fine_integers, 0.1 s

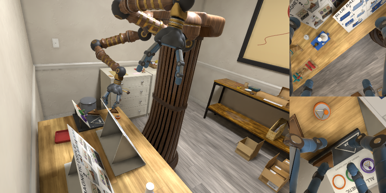R 479 -63 129, 35 9 -93, 92 15 36, 70, tips 0 -45 179, 45 0 179, 0 45 178, -45 0 179. L 490 505 582, 21 -1 -98, 0 -100 1, 195, tips 0 110 179, 110 0 179, 0 -110 179, -110 0 179. Base. Camera 930 1010 772, -54 -73 -43, -83 55 10
47898,-6335,12927,18681,22124,4392,7005,0,-4459,17857,4456,-1,17875,-6,4506,17844,-4481,12,17880,48977,50543,58162,31148,-55,3347,19540,0,10976,17882,10986,0,17877,-1,-10985,17878,-10983,0,17879,0,0,0

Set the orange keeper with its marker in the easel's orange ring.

45450,-5277,12298,16990,24721,2518,7002,0,-4463,17855,4468,1,17869,-8,4515,17839,-4432,13,17876,49000,50532,58180,31134,-55,3347,19540,0,10979,17881,10987,0,17877,-1,-10987,17877,-10987,0,17877,4,-17,-2
